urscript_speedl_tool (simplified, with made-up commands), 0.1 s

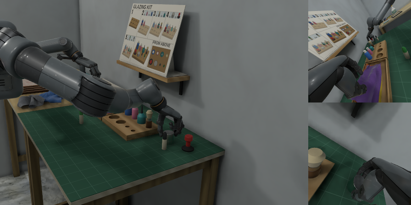R 82 486 1074, -1 100 0, 92 1 39, 43, tips 17 16 124, 26 75 125, 6 75 124, -13 40 66. L -312 384 1460, 24 97 -9, -91 25 34, 28, tips 17 -24 123, 26 -69 125, 6 -69 124, -13 -40 66. Base. Camera 531, 1 32 95, 100 -5 0

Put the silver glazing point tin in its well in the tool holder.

right: speedl(in_tool([0.000, 0.000, 0.000, 0.00, 0.00, 0.00]), a=5)
right: rq_move(162)
right: set_thumb([0.000, -0.011, -0.005])
right: set_index([-0.006, -0.020, 0.000])
right: set_middle([0.000, 0.018, 0.001])
right: set_ring([0.000, 0.000, 0.000])
left: speedl(in_tool([0.000, 0.000, 0.000, 0.00, 0.00, 0.00]), a=5)
left: rq_move(180)
left: set_thumb([0.000, 0.000, 0.000])
left: set_index([0.000, 0.000, 0.000])
left: set_middle([0.000, 0.000, 0.000])
left: set_ring([0.000, 0.000, 0.000])
set_base([0.000, 0.000, 0.00])
